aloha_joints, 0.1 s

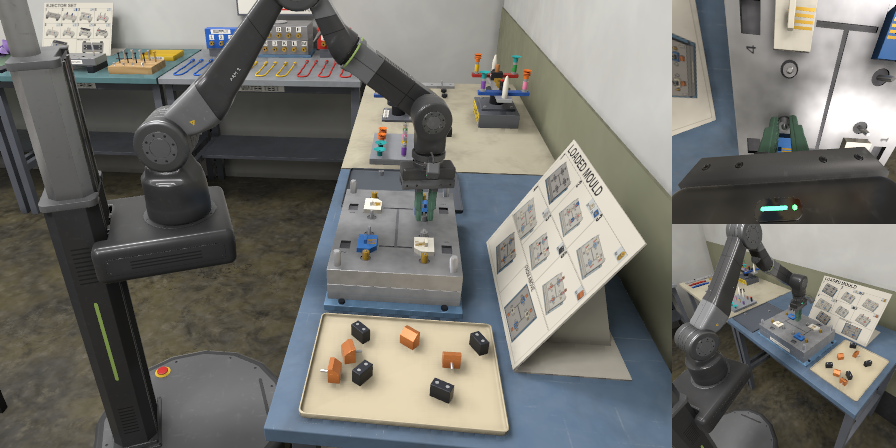R joints 16 50 76 0 54 88, 583 -217 100, 0 0 -100, -97 24 0, 15. Torso joints 504. Base. Camera 104 -1207 687, 23 84 -49, 96 -28 -2
[0.278, 0.881, 1.321, 0.002, 0.942, 1.529, 0.13, 0.504, 0.000, 0.000, 0.000]

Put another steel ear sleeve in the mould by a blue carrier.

[0.278, 0.884, 1.320, 0.002, 0.939, 1.529, 0.26, 0.504, 0.000, 0.000, 0.000]
